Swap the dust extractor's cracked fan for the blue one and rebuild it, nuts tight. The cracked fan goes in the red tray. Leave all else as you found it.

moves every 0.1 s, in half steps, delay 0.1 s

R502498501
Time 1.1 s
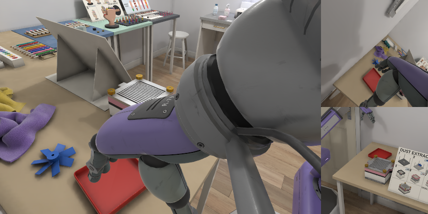C535 R494550282500600500415500552093t515490622i521603619m504605623r487605619l472601598e539514279

R502498514500504500500
R501498533500510500500
R502498563500518500500
R502496594500528500500
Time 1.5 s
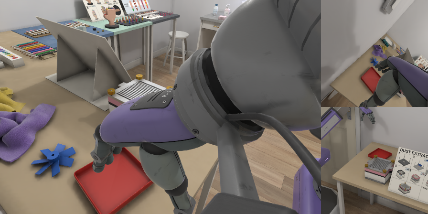C535 R495550288500600500419500558093t515490622i521603619m504605623r487605619l472601598e538514283

R505496618500534500500
R503496627500536500500
R504496633502540501500
R504496633503540500500
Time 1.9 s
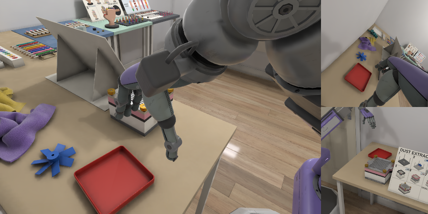C535 R495549311500600499434501575093t515490622i521603619m504605623r487605619l472601598e537514296

R504496633503540500500
R504496633503540500500
R504496633502540501500
R503496634502540501500
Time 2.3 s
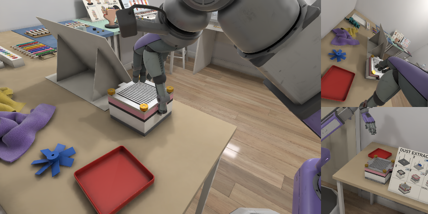C535 R496549338500600499458501591093t515490622i521603619m504605623r487605619l472602598e532513314

R504496630503540500500
R504496623503538500500
R503496600503530500500
R503496573503520500500
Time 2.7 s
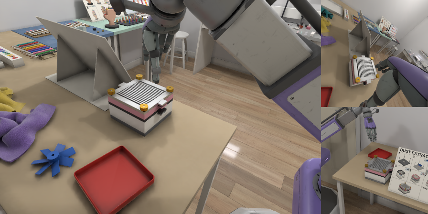C535 R496548365500600499485501599093t515490622i521603619m504605623r487605619l472602598e526512333

R503498541503512500500
hold
hold
R502498501500500500500
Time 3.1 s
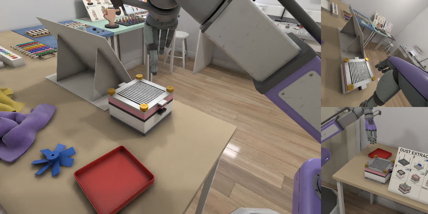C535 R497548372500600500492500600093t515490622i521603619m504605623r487605619l472602598e523511341

hold
hold
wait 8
Re501498498
Re501498498
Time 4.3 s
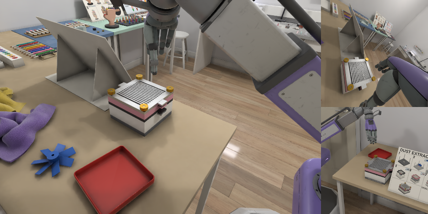C535 R496548372500600500492500600093t515490622i521603619m504605623r487605619l472602598e523511341

Re502498501
hold
hold
Re501498498
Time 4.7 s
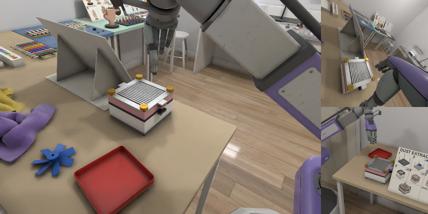C535 R496548372500600500492500600093t515490622i521603619m504605623r487605619l472602598e523511341

Re503496500
hold
Re502498501
R502500501e503496500
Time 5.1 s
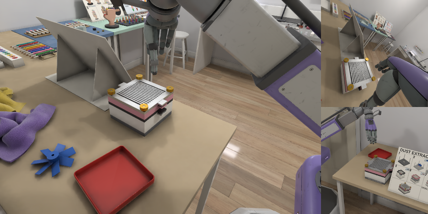C535 R497548372500600500492500600093t515490622i521603619m504605623r487605619l472602598e523511341

Re503496500
Re503496500
Re503494500
Re503494500
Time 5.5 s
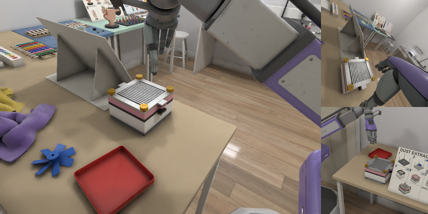C535 R496548372500600500492500600093t515490622i521603619m504605623r487605619l472602598e524510340

Re503494500
Re503494500
Re503494500
Re503494500
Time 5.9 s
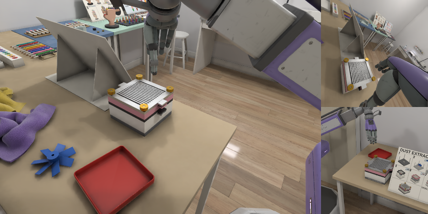C535 R496548372500600500492500600093t515490622i521603619m504605623r487605619l472602598e524509340

Re503494500
Re503494500
Re503494500
Re503494500
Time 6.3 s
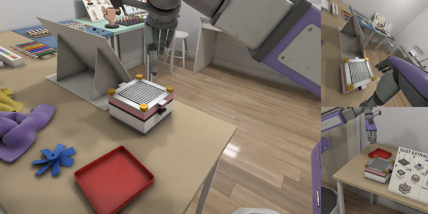C535 R496548372500600500492500600093t515490622i521603619m504605623r487605619l472602598e525508340

Re503494500
Re503494500
Re503494500
Re503494500
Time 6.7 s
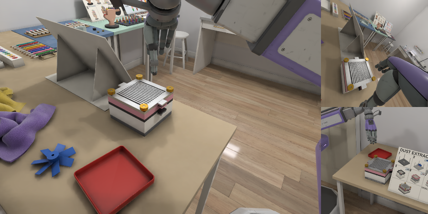C535 R496548372500600500492500600093t515490622i521603619m504605623r487605619l472602598e525507340

R503498502e503494500
Re503494500
Re504492501
Re503492500
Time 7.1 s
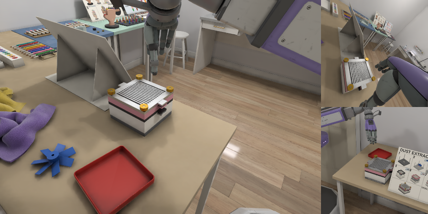C535 R497548372500600500492500600093t515490622i521603619m504605623r487605619l472602598e526506340

Re503492500
Re503492500
Re503492500
Re503492500
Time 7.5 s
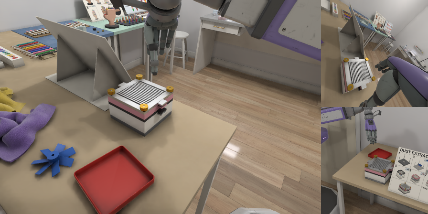C535 R497548372500600500492500600093t515490622i521603619m504605623r487605619l472602598e526504340

Re503492500
Re503492500
Re503492500
Re503492500
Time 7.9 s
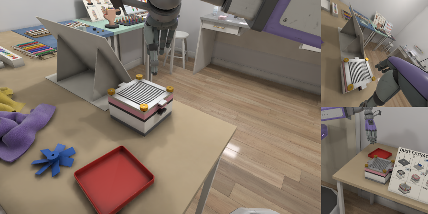C535 R497548372500600500492500600093t515490622i521603619m504605623r487605619l472602598e527502340

Re503492500
R503496500e503490500
Re503490500
Re500492500
